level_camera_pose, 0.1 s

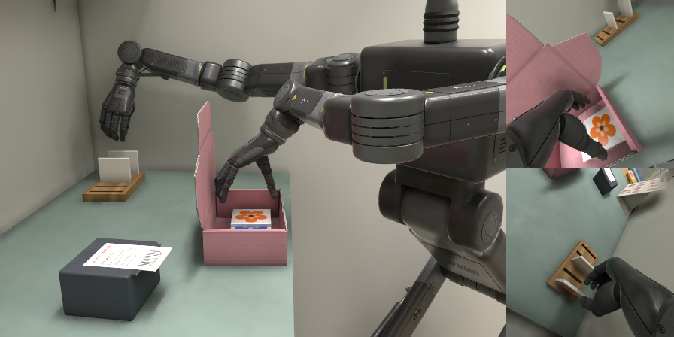R -371 259 1260, -21 95 25, -5 25 -97, 22, tips 15 28 125, 21 65 126, 4 65 126, -13 66 121, -27 68 109. L -10 322 922, 4 100 0, 100 -4 -1, 94, tips 15 7 124, 21 -101 125, 4 -102 126, -12 -102 121, -28 -100 105. Base. Camera 1200, 0 28 96, 100 1 0
R407565565479595525495525403022t500500500i500500500m500500500r500500500l500500500 L497581480504600500600496499094t500500500i500500500m500500500r500500500l500500500 B500500500

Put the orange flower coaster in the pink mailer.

L497587480504600500600496499094i500501500l500499500
